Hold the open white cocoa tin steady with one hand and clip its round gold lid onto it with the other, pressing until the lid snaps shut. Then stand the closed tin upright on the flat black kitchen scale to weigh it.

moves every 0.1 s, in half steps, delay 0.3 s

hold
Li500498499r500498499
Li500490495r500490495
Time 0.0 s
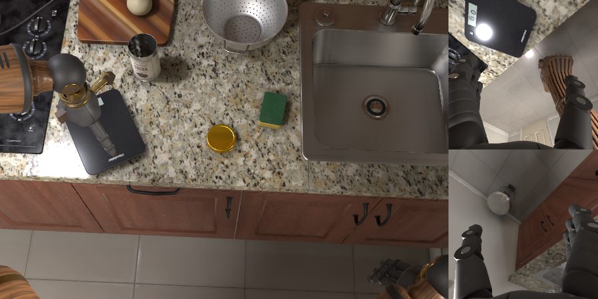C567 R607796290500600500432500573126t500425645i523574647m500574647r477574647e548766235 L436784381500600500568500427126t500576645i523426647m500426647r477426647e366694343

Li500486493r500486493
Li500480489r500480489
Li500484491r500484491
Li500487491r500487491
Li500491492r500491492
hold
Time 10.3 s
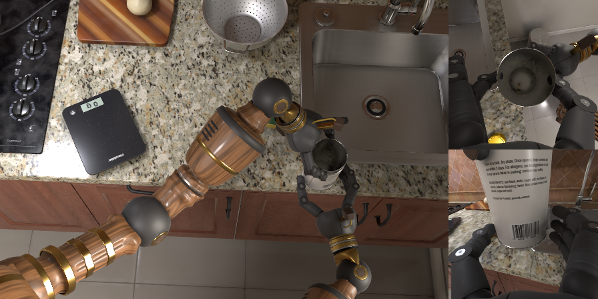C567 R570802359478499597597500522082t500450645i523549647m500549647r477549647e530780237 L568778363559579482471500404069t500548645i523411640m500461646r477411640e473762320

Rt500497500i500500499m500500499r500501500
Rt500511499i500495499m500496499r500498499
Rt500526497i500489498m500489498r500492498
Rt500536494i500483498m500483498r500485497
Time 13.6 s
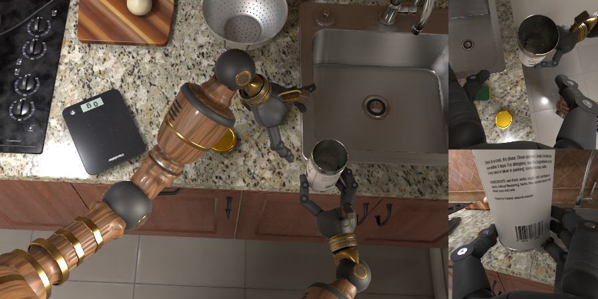C567 R570802359478500598598500522070t500456645i523543647m500544647r477519643e530779238 L546769375558580484474500404102t500561645i523398629m500441647r477398629e461764330

R499496498 L423580548500494506500
L436594541499494504500
L445604536501494504500
L451608530502494506500
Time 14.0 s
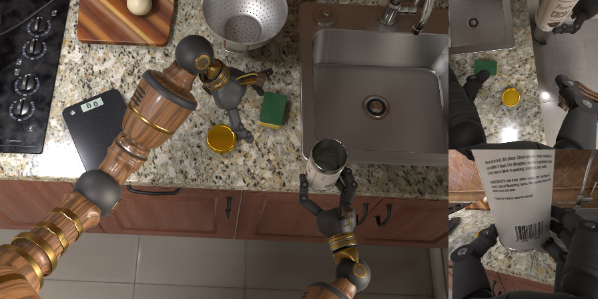C567 R570802359478500598598500522070t500456645i523543647m500544647r477519643e530779238 L526780389555582488478500402102t500561645i523398629m500441647r477398629e445769337

L453608529502492506500
L454604526502492506500
L456596526502494506500
L465576521503496503500
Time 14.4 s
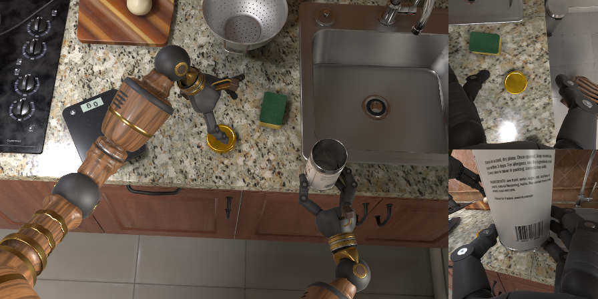C567 R569802359478500598598500522070t500456645i523543647m500544647r477519643e530779238 L513802397553584490482499402102t500561645i523398629m500441647r477398629e434775336

L475552515503496501500
L486528507
L494510500
hold
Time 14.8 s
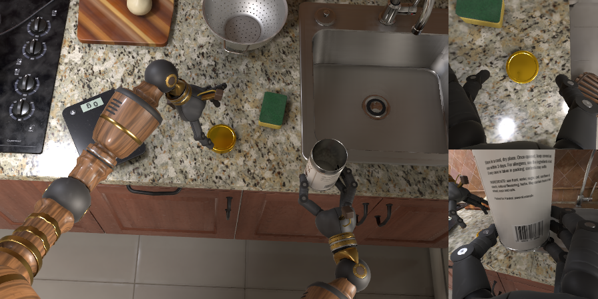C567 R569802359478500598598500522070t500456645i523543647m500544647r477519643e530779238 L504823403550586493487500401102t500561645i523398629m500441647r477398629e429778335

hold
hold
L509510497
L519524493
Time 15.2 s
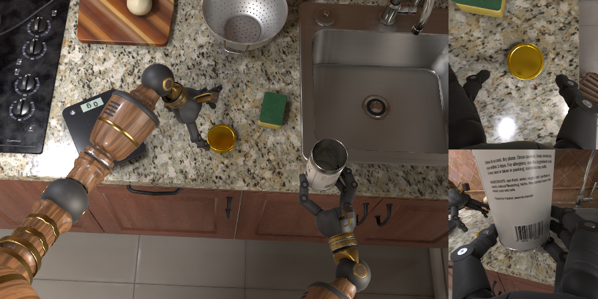C567 R570802359478500598598500522070t500456645i523543647m500544647r477519643e531779238 L502827404550586494488500401102t500561645i523398629m500441647r477398629e428779335

L526534491
L528538490
L521534493
L513530495t500495500m500503500
